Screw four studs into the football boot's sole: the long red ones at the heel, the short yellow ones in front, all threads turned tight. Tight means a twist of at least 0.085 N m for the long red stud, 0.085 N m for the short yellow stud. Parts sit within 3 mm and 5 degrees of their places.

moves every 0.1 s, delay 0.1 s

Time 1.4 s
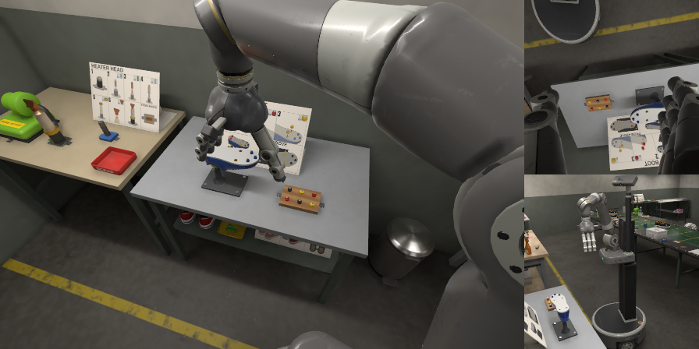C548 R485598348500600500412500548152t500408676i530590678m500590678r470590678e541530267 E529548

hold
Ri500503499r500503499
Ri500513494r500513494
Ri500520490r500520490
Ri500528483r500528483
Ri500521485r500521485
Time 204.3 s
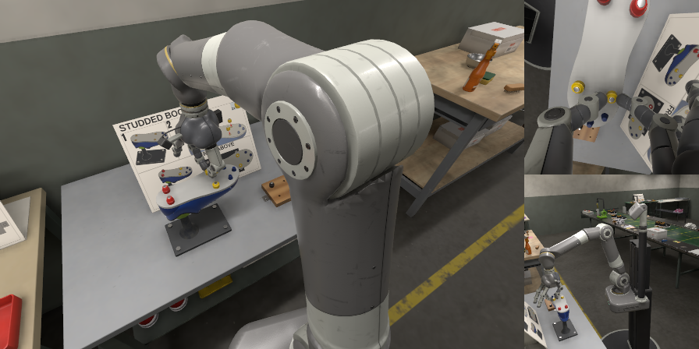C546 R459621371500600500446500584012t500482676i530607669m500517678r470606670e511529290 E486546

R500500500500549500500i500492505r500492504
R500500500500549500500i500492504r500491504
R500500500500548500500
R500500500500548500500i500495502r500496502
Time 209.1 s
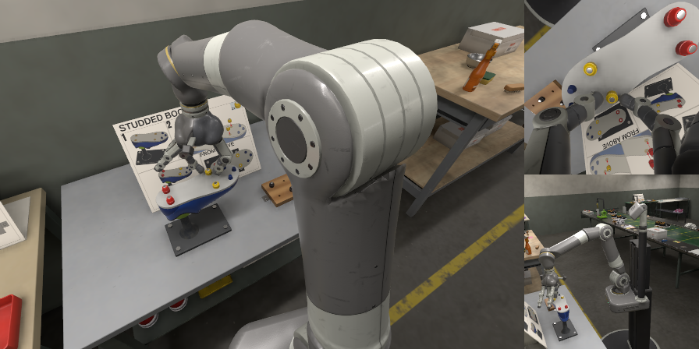C546 R459621371500600500401500512023t500476676i530624657m500522678r470625657e512529290 E486546

Rt500504500m500496500
Rt500506500m500495500
Rm500495500
Rt500506500m500495500
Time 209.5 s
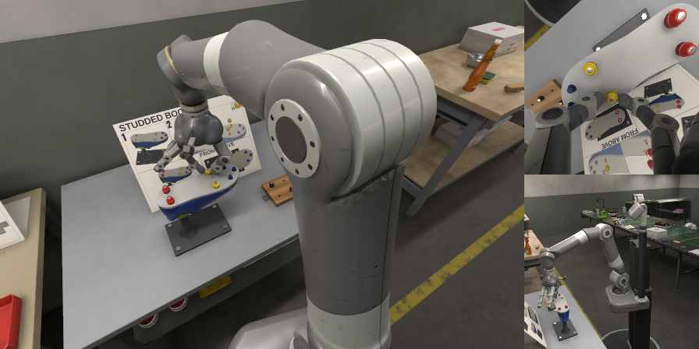C546 R458621371500600500401500512015t500480676i530624657m500518679r470625657e512529290 E486546

Rt500503499m500496499
Rt500507497i500495504m500489495r500495504
Rt500511495i500493506m500482492r500493506
Rt500512495i500492506m500481492r500492506
R500500500500502500500t500513495i500492506m500481492r500492506
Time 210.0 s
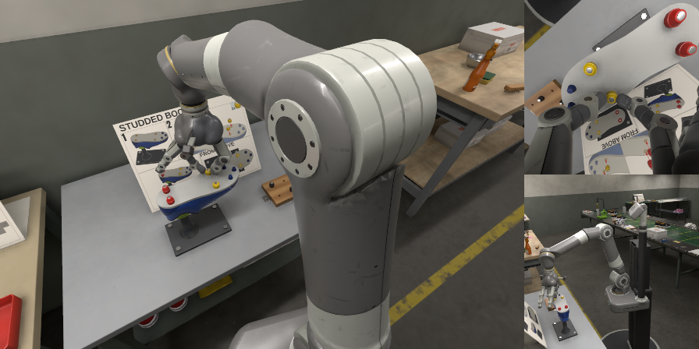C546 R458621371500600500401500512012t500481676i530618662m500517678r470618662e512529290 E486546

R500500500500519500500i500492506r500492506
R500500500500538500500i500492505r500492505
R500500500500547500500i500492505r500492505
R500500500500549500500i500492505r500492505
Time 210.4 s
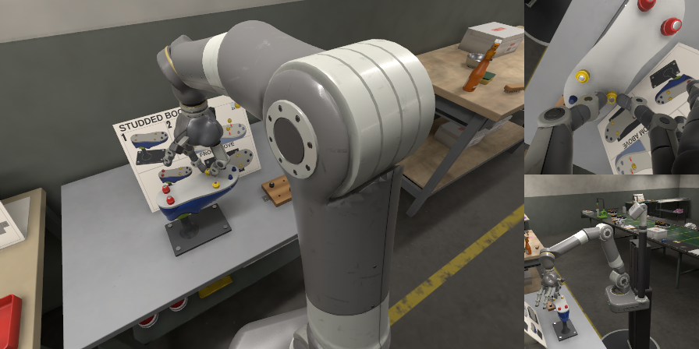C546 R458621371500600500418500558012t500481676i530608669m500517678r470608669e511529290 E486546

R500500500500549500500i500492505r500492505
R500500500500549500500i500492505r500492505
R500500500500548500500i500492504r500492504
R500500500500549500500
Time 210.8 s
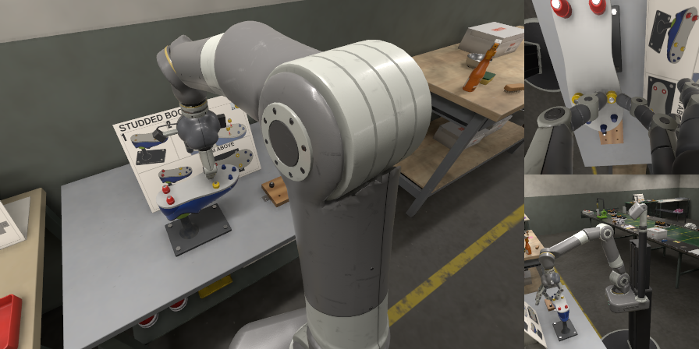C546 R459621371500600500481500598012t500481676i530599675m500517678r470599674e510529290 E486546

R500500500500549500500
R500500500500549500500i500498501r500497501
R500500500500548500500
R500500500500548500500
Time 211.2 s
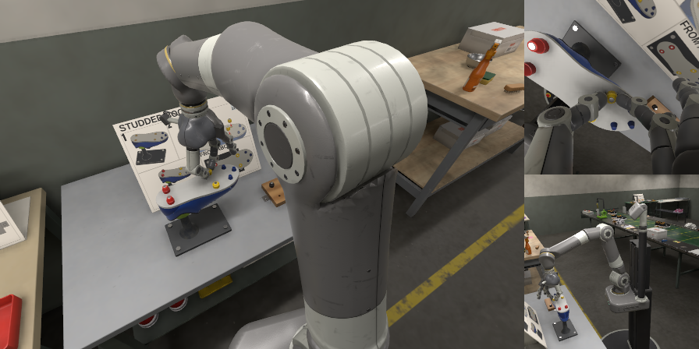C546 R459621371500600500554500584012t500481676i530595676m500517678r470595676e509530289 E486546

R500500500500549500500
R500500500500549500500
R500500500500548500500
R500500500500549500500
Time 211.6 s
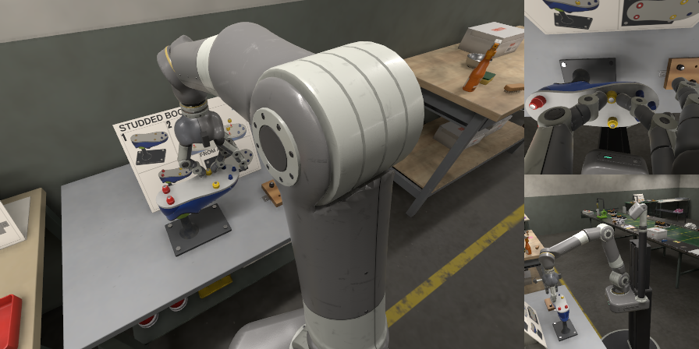C546 R458621371500600500597500524012t500481676i530595676m500517678r470594676e508530288 E486546

R500500500500549500500
R500500500500549500500
R500500500500549499500
R500500501500548499500
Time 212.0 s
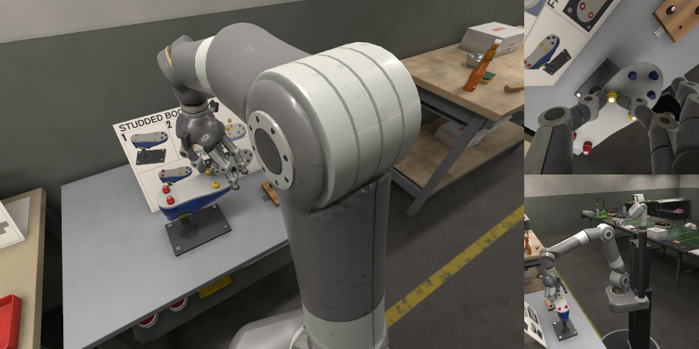C546 R458621370500600500586500450012t500481676i530595676m500517678r470594676e507530288 E486546

R500500501500548500500
R501500500500546500500t500510496m500484494
R500499500500530500500t500504499m500494498
R500498500t500499500m500501500
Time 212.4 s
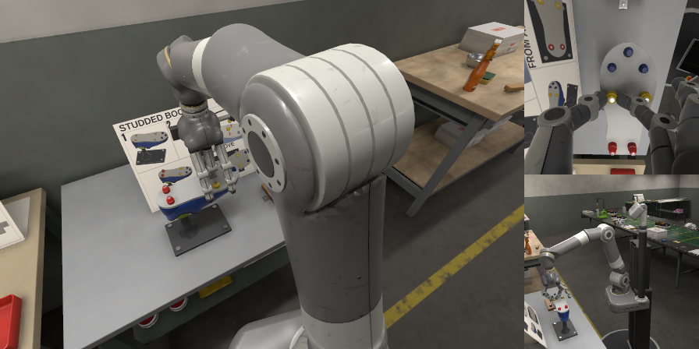C546 R459621371500600500540500408013t500481676i530595676m500517678r470594676e507530287 E486546

R500498500500501500500t500498500m500502500
Rt500497500m500503500
R500500500t500496500m500504500
Rt500496500i500505497m500503500r500506497
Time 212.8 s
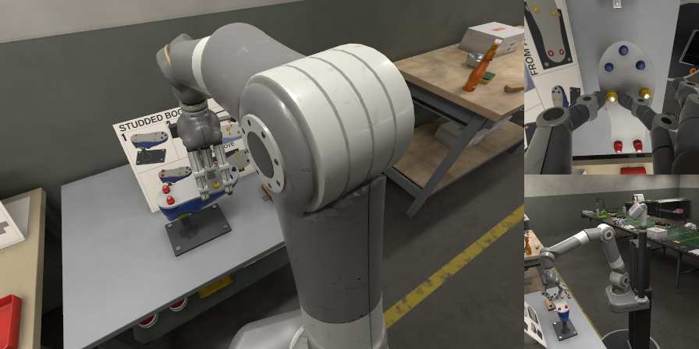C546 R458621371500600500539500408019t500478676i530595676m500521678r470594676e506530287 E486546

Ri500516491r500518491
R500500500500498500500i500520488r500520489
R500500500500481500500i500519488r500518488
R500500500500461500500i500514490r500513490
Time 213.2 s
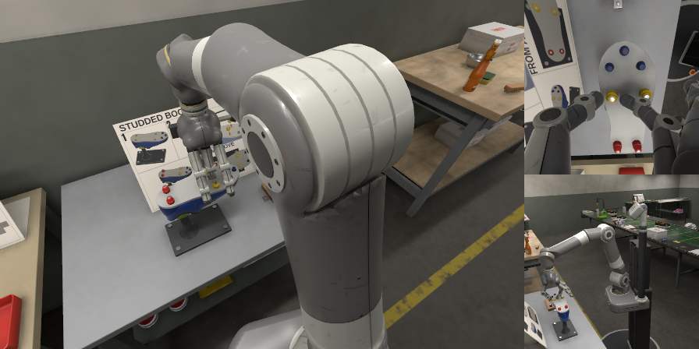C546 R458621371500600500550500414023t500476676i530614665m500522678r470614666e507530287 E486546

R501500500500452500500i500509493r500510492
R501500500500452500500i500506495
R500500500500452500500r500503497
R500500500500451501500
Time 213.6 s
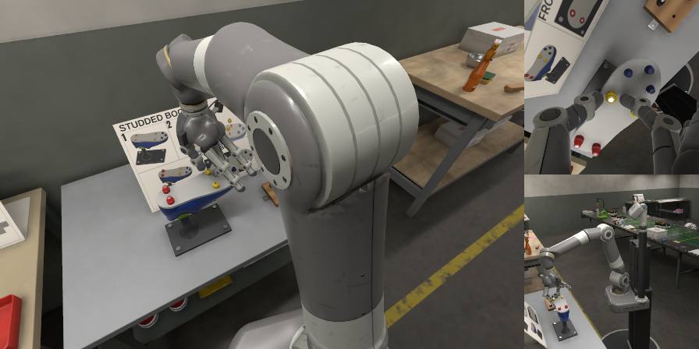C546 R458621371500600500596499471023t500476676i530624658m500522678r470623658e508530288 E486546

R500500500500451501500r500501499
R500500500500451500500
R500500500500452500500
R500500500500452500500
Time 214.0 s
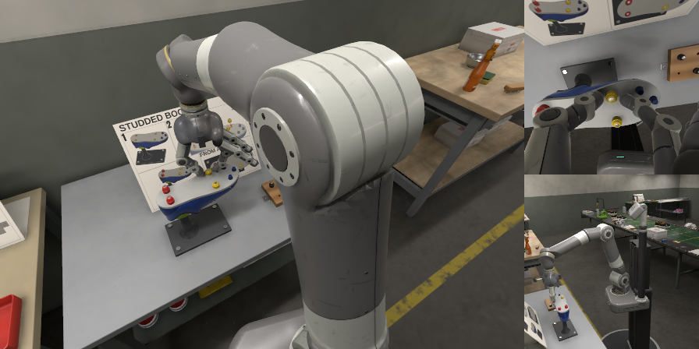C546 R458621371500600500589500545023t500476676i530624657m500522678r470625657e509530289 E486546

R501500500500451500500
R500500500500451500500
R500500500500452500500
R500500500500452500500
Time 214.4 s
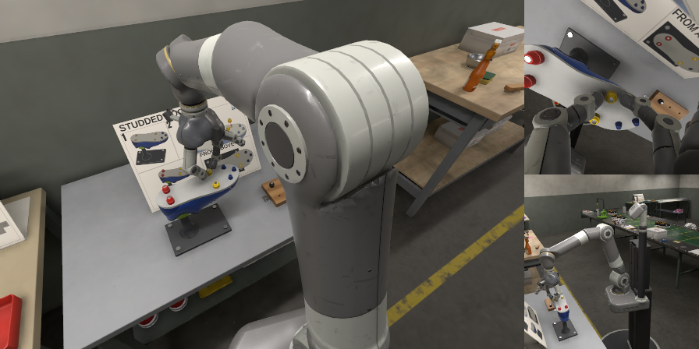C546 R459621371500600500533500594023t500476676i530624657m500522678r470625657e510529289 E486546

R500500499500451500500
R501500500500451500500
R501500500500452500500
R500500500500452500500
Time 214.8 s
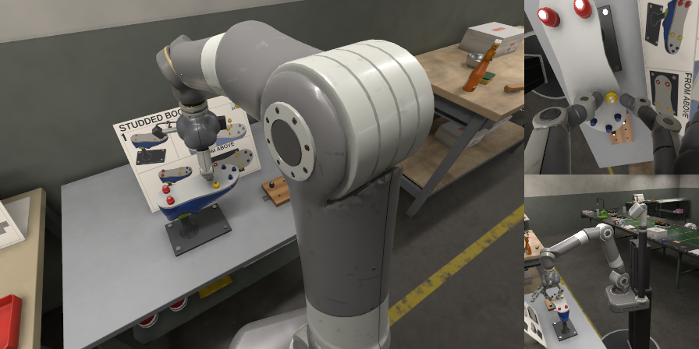C546 R459621371500600500459500591023t500476676i530624657m500522678r470625657e511529290 E486546

R500500500500451500500
R500500500500451500500
R500501500500452500500
R500500500500454500500
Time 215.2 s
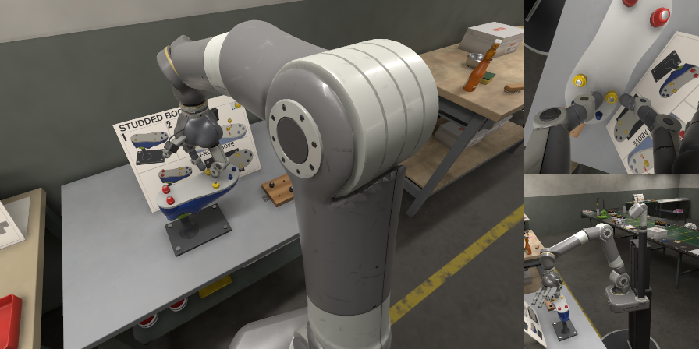C546 R458621371500600500407500538023t500476676i530624657m500522678r470625657e512529290 E486546

R500500500500470500500
hold
hold
Rt500504500m500496500
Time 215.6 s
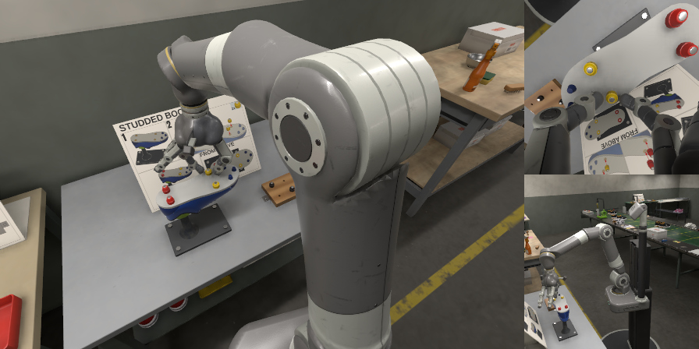C546 R458621371500600500401500512023t500476676i530624657m500522678r470625657e512529291 E486546

Rt500505500m500495500
Rt500505500m500495500
Rt500505500m500494500
Rt500502499m500497499
Rt500506498i500496503m500490496r500496504
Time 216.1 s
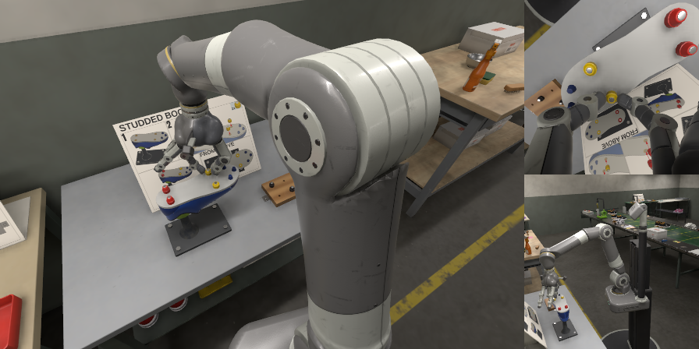C546 R458621371500600500401500512015t500480676i530624657m500518679r470625657e512529291 E486546

Rt500511495i500493506m500483492r500493506
Rt500512495i500492506m500481492r500493506
R500500500500502500500t500513495i500492506m500481492r500492506
R500500500500519500500i500492506r500492506
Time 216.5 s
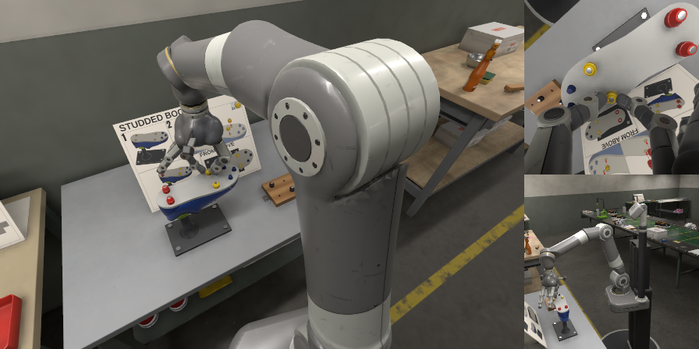C546 R458621371500600500401500514012t500481676i530616664m500517678r470617663e512529291 E486546

R500500500500538500500i500492505r500492506
R500500500500547500500i500492505r500492505
R500500500500549500500i500492505r500492505
R500500500500549500500i500492505r500493504
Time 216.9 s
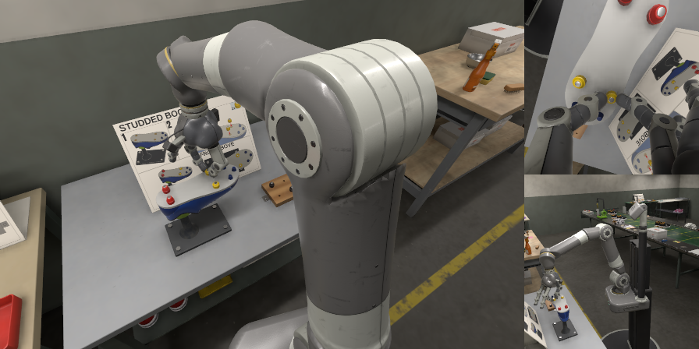C546 R458621371500600500431500572012t500481676i530606670m500517678r470607670e511529290 E486546

R500500500500549500500i500492505r500492504e495500497
R500500500500549500500i500493504
R500500500500548500500r500494503
R500500500500548500500r500494502
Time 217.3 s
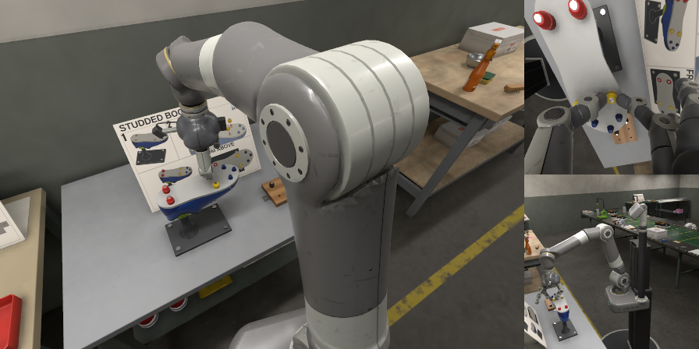C546 R459621371500600500500500600012t500481676i530598675m500517678r470599674e510530289 E486546

R500500500500549500500
R500500500500549500500
R500500500500549500500
R500500500500549500500
